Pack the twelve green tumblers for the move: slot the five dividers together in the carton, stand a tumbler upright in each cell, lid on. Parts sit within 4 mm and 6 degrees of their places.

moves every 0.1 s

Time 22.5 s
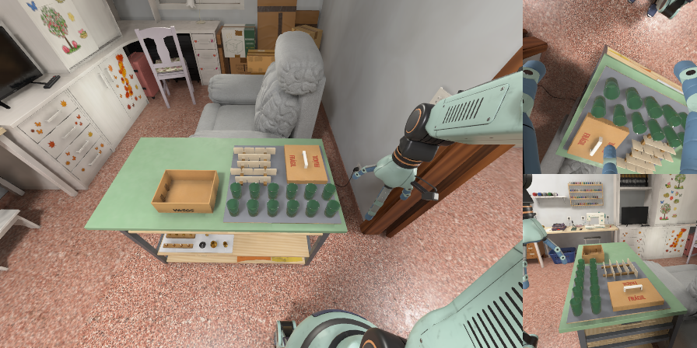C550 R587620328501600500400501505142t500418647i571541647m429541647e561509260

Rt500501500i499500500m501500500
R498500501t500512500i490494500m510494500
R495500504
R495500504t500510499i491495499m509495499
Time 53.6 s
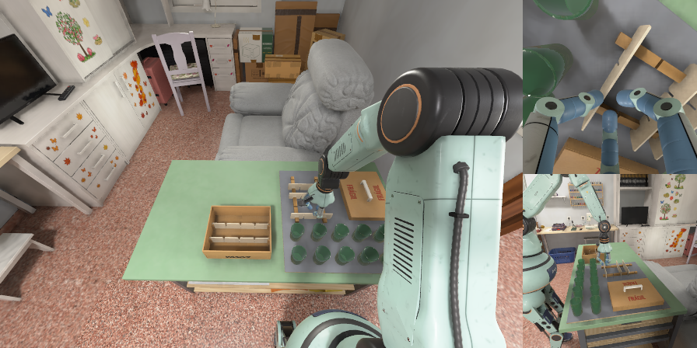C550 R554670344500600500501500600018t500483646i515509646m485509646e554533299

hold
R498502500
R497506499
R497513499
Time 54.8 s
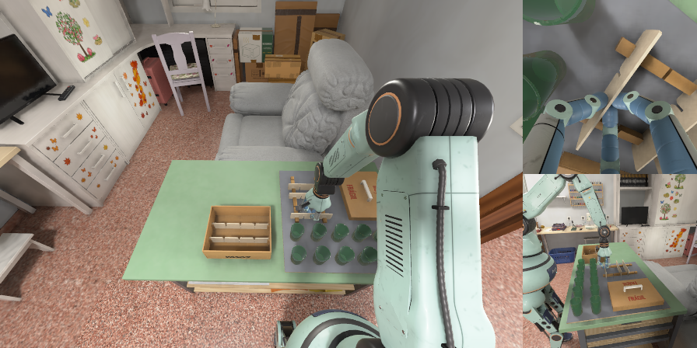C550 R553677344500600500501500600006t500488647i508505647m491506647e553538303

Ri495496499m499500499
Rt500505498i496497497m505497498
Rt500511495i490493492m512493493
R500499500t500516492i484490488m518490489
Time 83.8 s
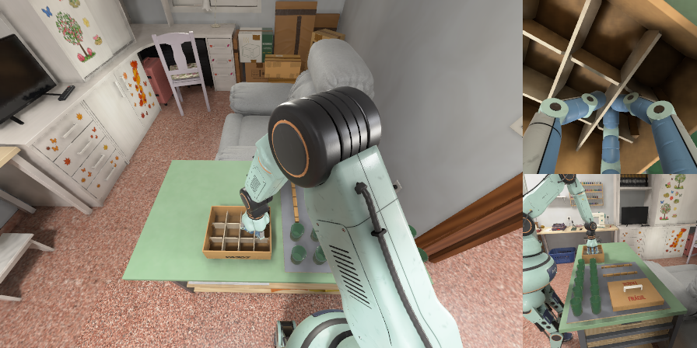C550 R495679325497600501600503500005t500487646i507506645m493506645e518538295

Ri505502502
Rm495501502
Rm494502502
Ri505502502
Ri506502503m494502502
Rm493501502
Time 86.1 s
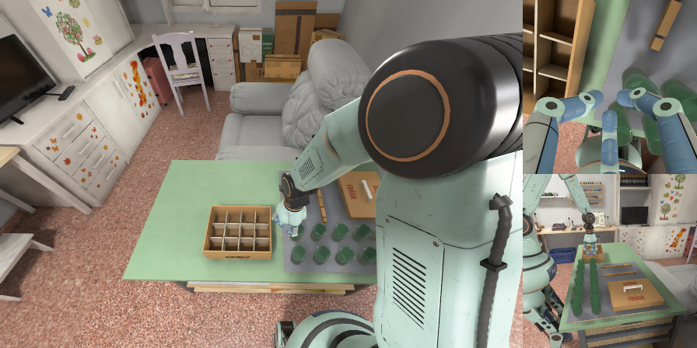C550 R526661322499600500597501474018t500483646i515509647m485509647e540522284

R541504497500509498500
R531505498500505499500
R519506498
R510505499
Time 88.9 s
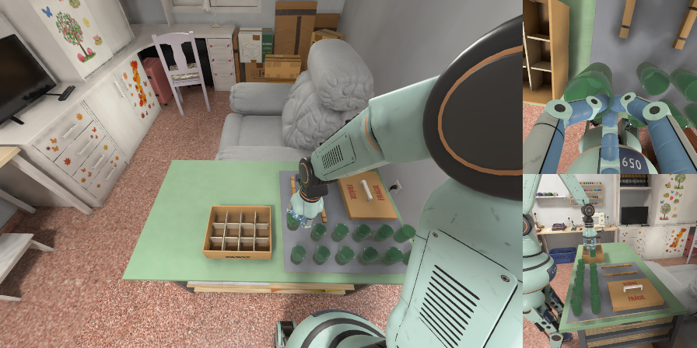C550 R534649323500600501594500465000t500491645i505503645m494504645e545515274

R447497512500500502500
R446499511500500502500
R445500511501500503500
R446501512501500503500
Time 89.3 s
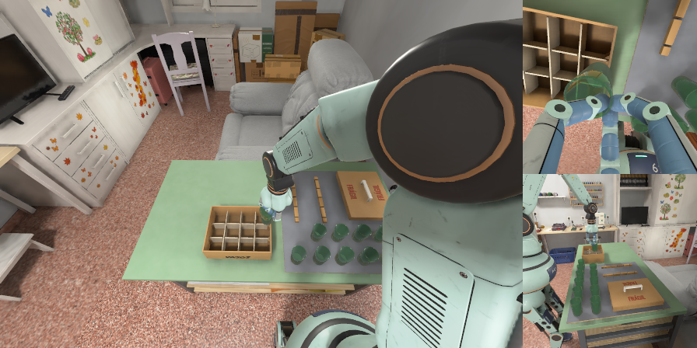C550 R508647328497600501594503465000t500491645i505503645m494504645e535518277

R446501512
R446501511500500502500
R446501511501500503500
R447501511501500504500
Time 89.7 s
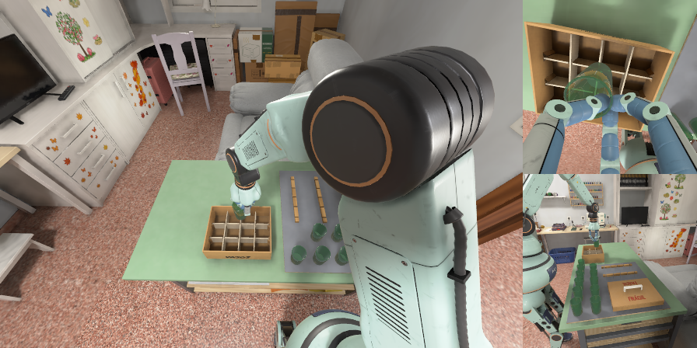C550 R488647332496600502594505465000t500491645i505503645m494504645e524524281

R450502511501500503500
R456504510501500502500
R470506506i475483477m527482475
R483507503
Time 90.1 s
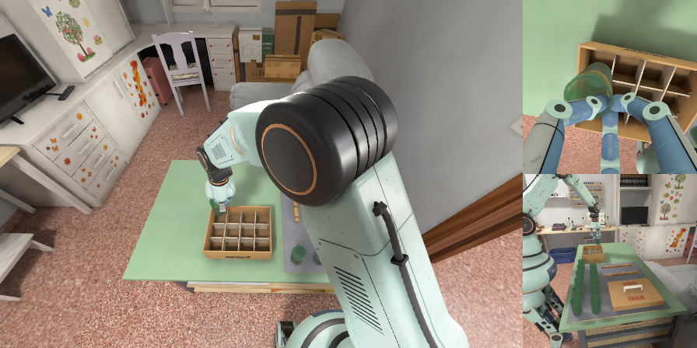C550 R466649337493600503594508466000t500491645i505503645m494504645e515531285

R493504502
R498501501
hold
hold
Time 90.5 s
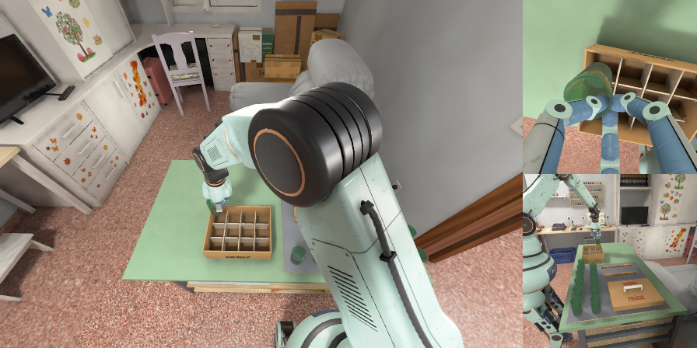C550 R464650338492600503593508465000t500491645i505503645m494503645e513533286

R501505500
R501511500
R502521501501500499500t500524484i475483478m526481475
R502529501
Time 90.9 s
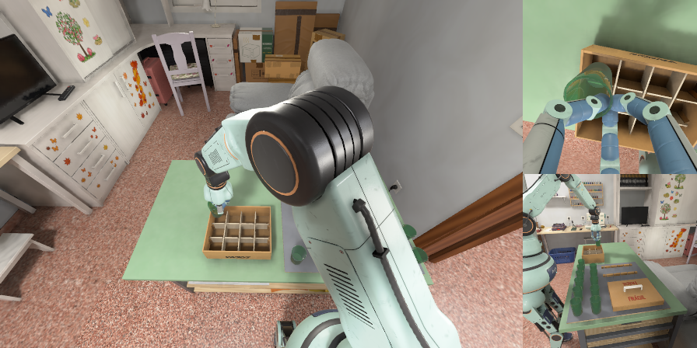C550 R464655338493600503594508466000t500491645i505503645m494503645e512535287

R500533501
R500532500
R501526500
R501519500
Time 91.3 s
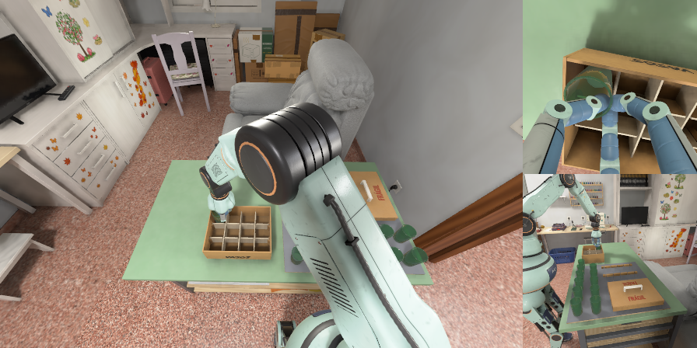C550 R465669338493600504594508466000t500491645i505503645m494503645e508542292

R500512500
R500507500500500499500t500519489i481487485m521485483
R500504500t500507497i493495496m508494495
Rt500499500i501500500m499500500
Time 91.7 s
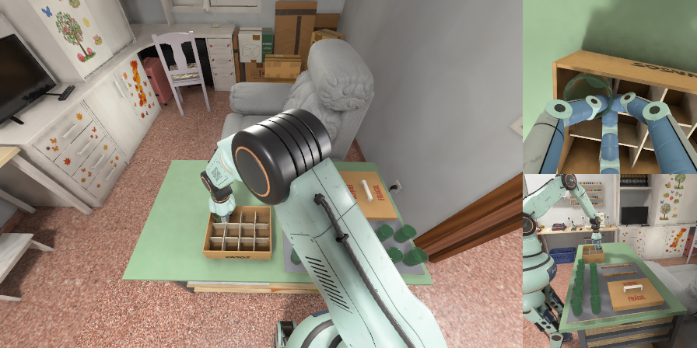C550 R465672338494600504594507466000t500491646i505503645m494504646e507545293

Rt500497500i503502500m497501500
Rm498501499
hold
hold
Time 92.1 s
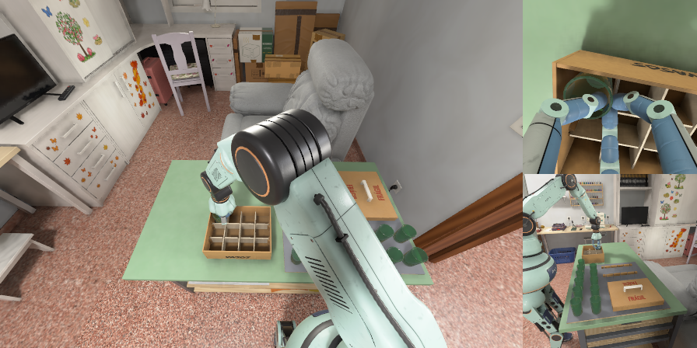C550 R465673338494600504594507466005t500488646i508505645m492505645e507545293

Rt500501500
hold
Rt500500499i502501500m498501501
Rt500499500
hold
Ri501500501
R500499500t500496500i504502501m496502500
R500494500t500496501i504502501m496503501
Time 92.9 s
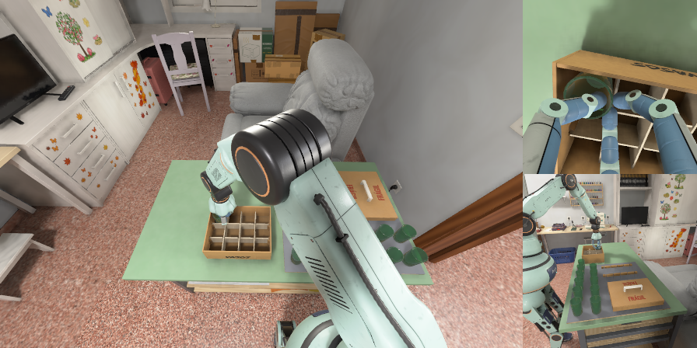C550 R465673338494600504594507466010t500486646i511506646m489506646e507545293

R500487500
R502479498i502501501m498501501
R507474496
R520479490
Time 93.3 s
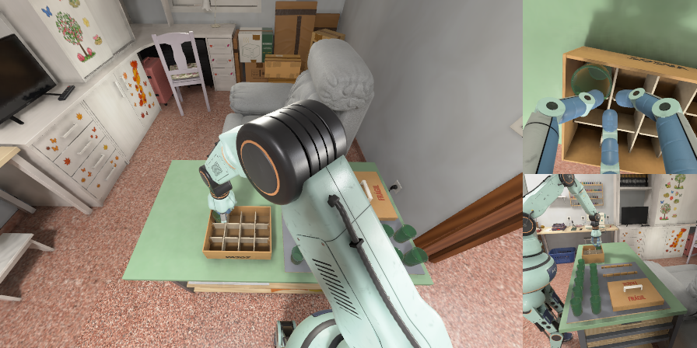C550 R466664337494600504594507466017t500483647i514508647m486508647e510539290

R535487483
R543494479499500499500
R548498476499500498500
R549500475499500498500
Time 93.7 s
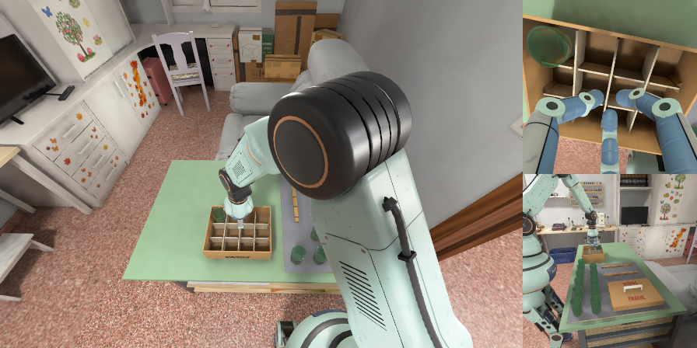C550 R484661328495600503594506466017t500483647i514508647m486508647e519529285

R548500476499500498500
R548500476499500498500
R549500475499500498500
R549500475499500498500
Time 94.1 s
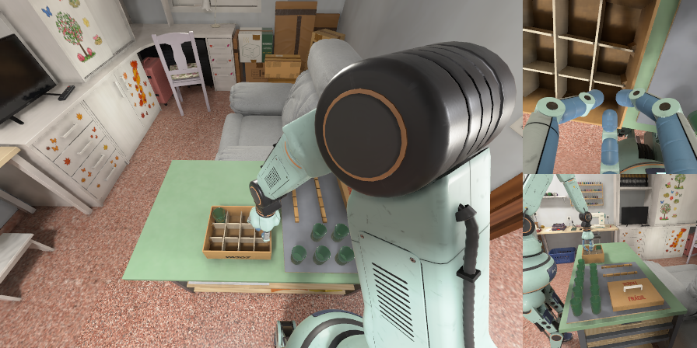C550 R505661317496600502594504465017t500483647i514508647m486508647e530522281

R548500476499500498500
R548500476499500498500
R548500476499500498500
R545502478499500498500
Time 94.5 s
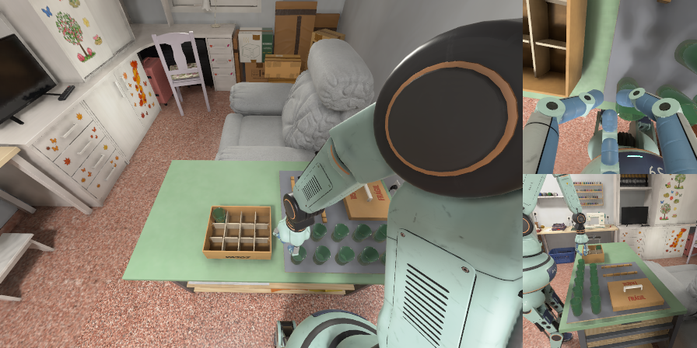C550 R524661308498600501594502465017t500483647i514508647m486508647e540517277

R540504480499500498500
R528506487
R515506495499500499500
R507504499
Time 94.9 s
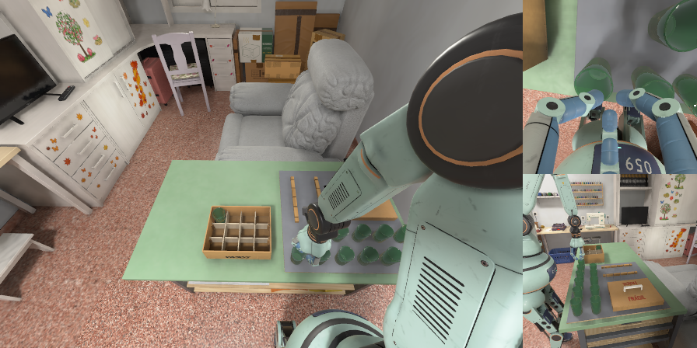C550 R539663300499600500594500465017t500483647i514508647m486508647e545517278

R502501500
hold
hold
hold
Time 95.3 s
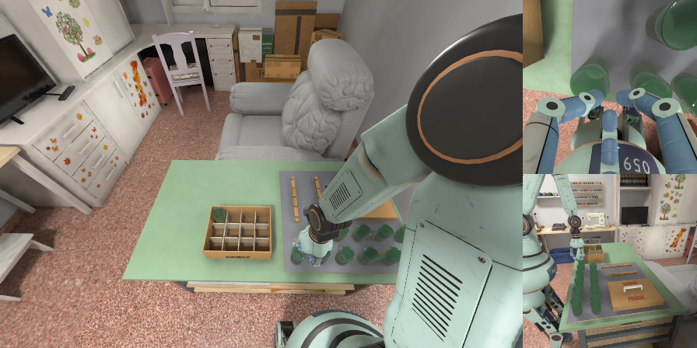C550 R540663300500600500594500465017t500483647i514508647m486508647e546517278

hold
R499504500
R498508500
R498513500
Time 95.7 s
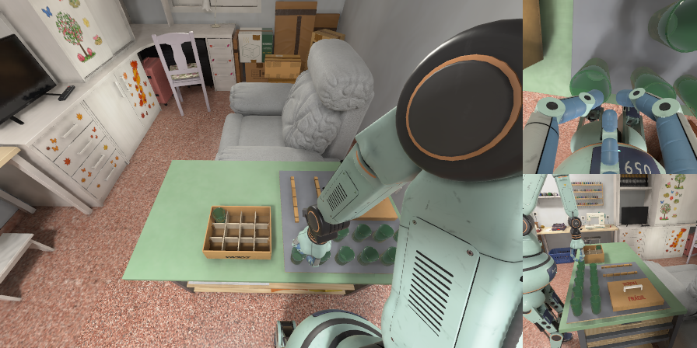C550 R539665300500600500594500465017t500483647i514508647m486508647e545518280

R500516499t500505500i495497500m505497500
R500514499
R499510499t500505500i495497500m505497500
Rt500505500i495497500m505497500
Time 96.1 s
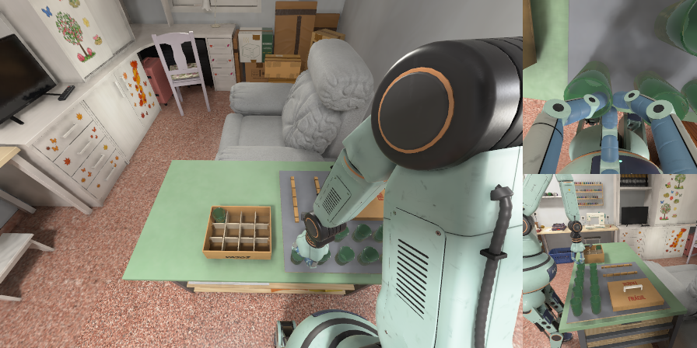C550 R539671300500600499594500465007t500488647i510506647m490505647e543523286

Rt500505500i495497500m505497500
Rt500501499i498499499m502499499
Rt500510494i487492491m513492491
Rt500520487i477486481m524485480
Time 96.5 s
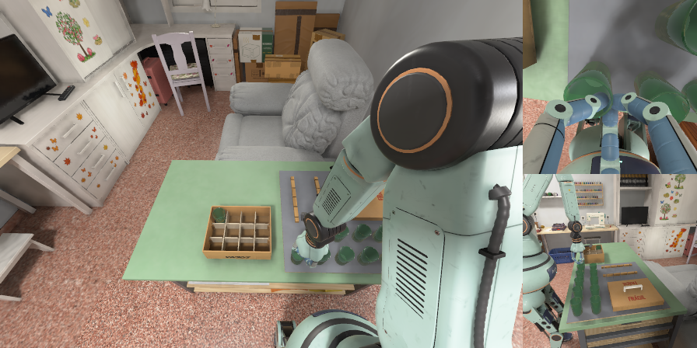C550 R539671300500600500594500465001t500490646i506504646m494504646e543523286

Rt500526482i471482473m530482472
R500499500i473483476m529483474
R500494500t500519488i478486482m523486481
R500487501t500517490i480488484m520487484
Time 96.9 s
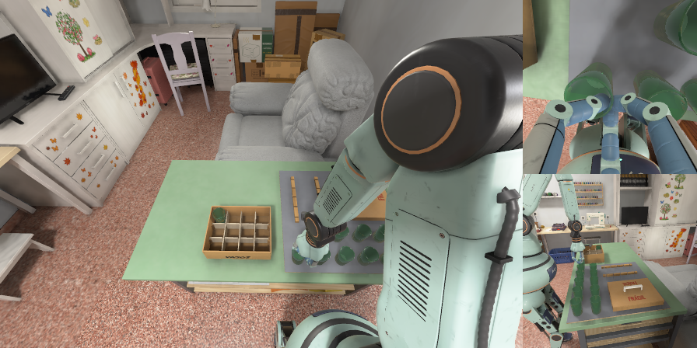C550 R539669300500600500594500465000t500491646i505504645m495504645e544522285

R500474501
R499463501
R494458501t500520488i477486481m523486481
R488459505t500522486i475484478m526484478
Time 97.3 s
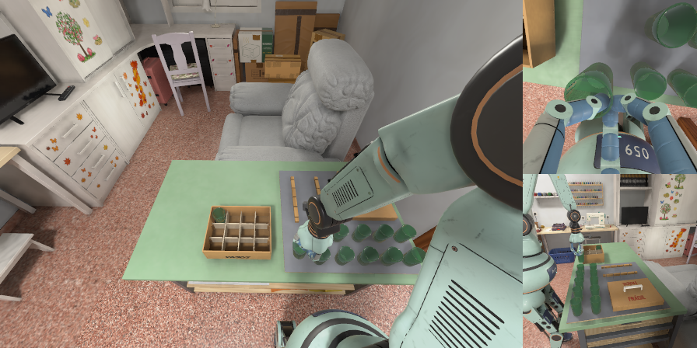C550 R537653301500600500594500465000t500491646i505504645m494504645e546513269

R476471514500500501500t500524484i472483475m528483475
R464484523500500502500
R457494528500500502500
R456499528501500502500i473483475
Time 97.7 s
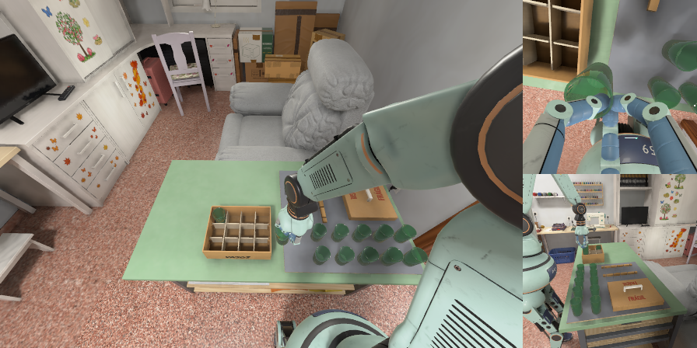C550 R522647311499600501594502465000t500491646i505504645m495504645e543512265

R457500527501500503500
R456500527
R457501528501500502500
R456501528501500503500
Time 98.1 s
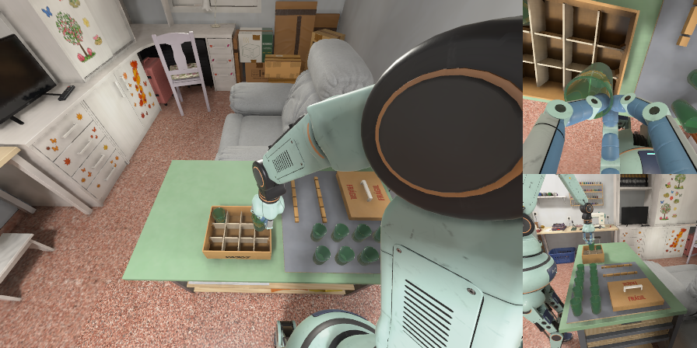C550 R505647321496600501594504465000t500491646i505504645m495504645e534517274

R456500528501500503500
R458501527501500503500
R461503525501500503500
R465504522
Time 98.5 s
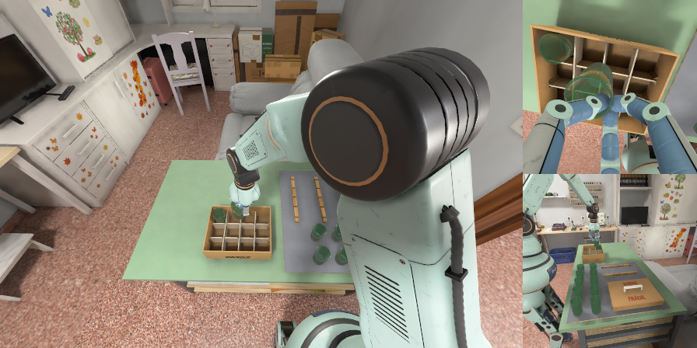C550 R484648334493600502593508465000t500491646i505504645m495504645e525524281

R476505515
R487506508501500501500
R495504504
hold
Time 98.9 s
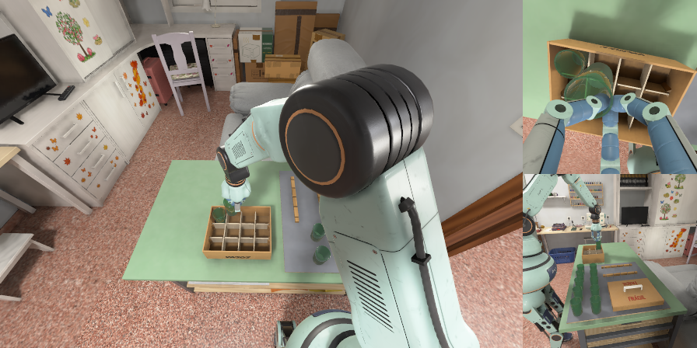C550 R479650338492600503593508465000t500491646i505504645m495504645e521528285

hold
hold
R500504499501500500500
R500511499
R500521499501500499500
